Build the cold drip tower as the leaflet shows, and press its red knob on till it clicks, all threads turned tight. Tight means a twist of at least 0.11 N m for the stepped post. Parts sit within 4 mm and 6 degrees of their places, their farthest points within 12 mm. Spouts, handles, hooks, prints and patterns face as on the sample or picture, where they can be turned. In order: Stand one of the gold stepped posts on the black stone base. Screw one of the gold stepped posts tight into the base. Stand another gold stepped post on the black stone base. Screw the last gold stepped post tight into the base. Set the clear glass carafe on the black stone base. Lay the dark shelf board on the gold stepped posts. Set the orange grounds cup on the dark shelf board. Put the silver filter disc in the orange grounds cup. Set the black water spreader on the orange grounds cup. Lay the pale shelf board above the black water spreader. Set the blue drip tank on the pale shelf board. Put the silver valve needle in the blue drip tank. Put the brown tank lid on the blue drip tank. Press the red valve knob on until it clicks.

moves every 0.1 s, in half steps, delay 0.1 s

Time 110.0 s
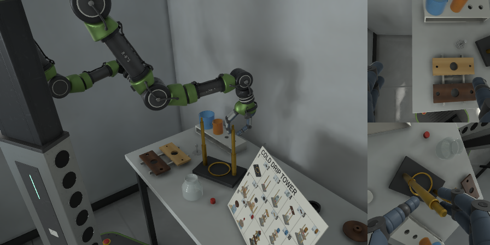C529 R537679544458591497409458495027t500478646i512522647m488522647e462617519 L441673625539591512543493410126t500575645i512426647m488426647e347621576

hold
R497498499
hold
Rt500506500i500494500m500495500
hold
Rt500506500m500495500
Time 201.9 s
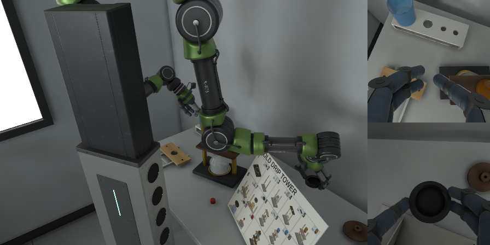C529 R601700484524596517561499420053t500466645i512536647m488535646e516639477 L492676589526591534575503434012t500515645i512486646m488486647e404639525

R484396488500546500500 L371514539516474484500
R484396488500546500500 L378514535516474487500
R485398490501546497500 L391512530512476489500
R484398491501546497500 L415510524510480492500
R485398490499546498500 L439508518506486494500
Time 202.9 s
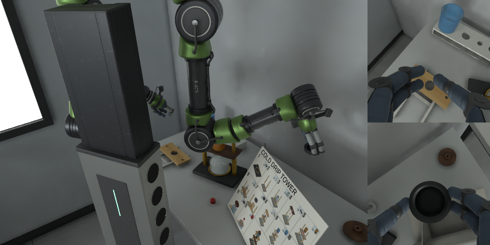C529 R596661480530596499503498400053t500466645i512536647m488535646e502639480 L461680600527582551588500453012t500515645i512486646m488486647e397634500

hold
R499494498
hold
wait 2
B500502501
B500509504
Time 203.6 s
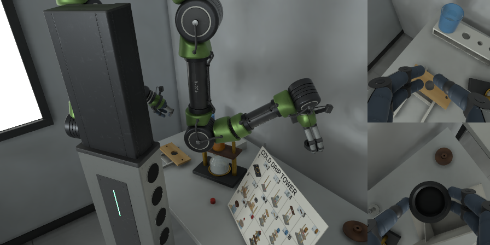C529 R595658479529596497498498400053t500466645i512536647m488535646e502639480 L461680599527582551588500453012t500515645i512486646m488486647e397633500

B500520509
B499532513
B499542518
B498550521
B498557525
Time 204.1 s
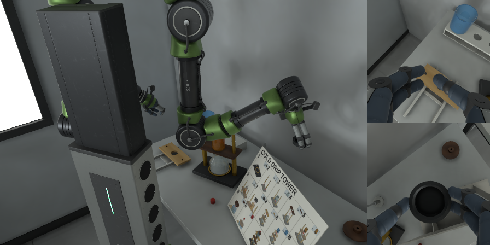C529 R588658487529596498501498400053t500466645i512536647m488535646e491639487 L451679604525582552590501456012t500515645i512486646m488486647e386633503

B497562527
R501500497 B497566529
B497567529
B498568529
B498566529
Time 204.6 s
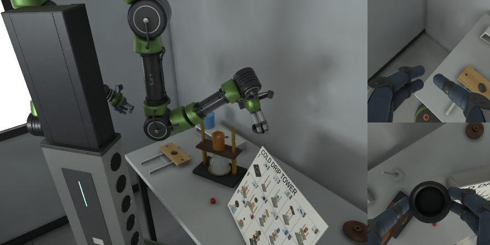C529 R554658517529596501511498401053t500466645i512536647m488535646e461639505 L405680618520582554594500465012t500515645i512486646m488486647e355633510

B497563528
B497558525
B498552522
L503498496 B499543519
B499533515
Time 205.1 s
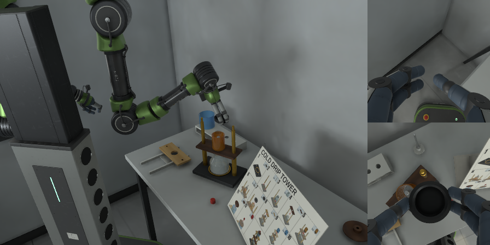C529 R523657539530595504520498402053t500466645i512536647m488535646e430639519 L366680626515582556597500474012t500515645i512486646m488486647e324633514

B500523510
B500513505
hold
hold
hold
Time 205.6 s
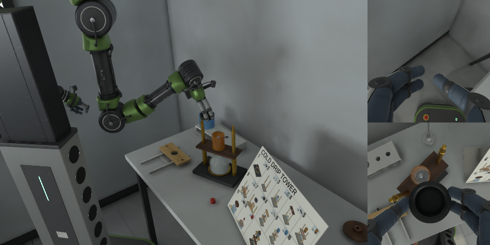C529 R509657548529595505524498403053t500466645i512536647m488535646e419639523 L348680628513582556597500478012t500515645i512486646m488486647e313633515

hold
hold
hold
R496510500
R497528499
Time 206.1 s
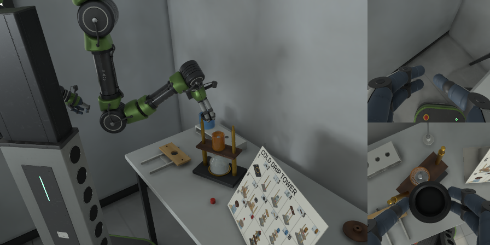C529 R510658547529596505524498403053t500466645i512536647m488535646e419639523 L349680628513582556598500478012t500515645i512486646m488486647e313633515

R495556498
R492576498
R487590498
R487590498500502500500
R490576499
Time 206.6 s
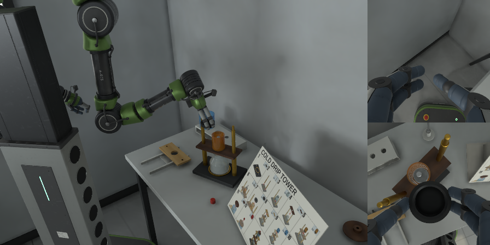C529 R509667547529596505524498403053t500466645i512536647m488535646e414639523 L349680628513582556597500478012t500515645i512486646m488486647e313633515

R493556499
R495532498
hold
hold
hold
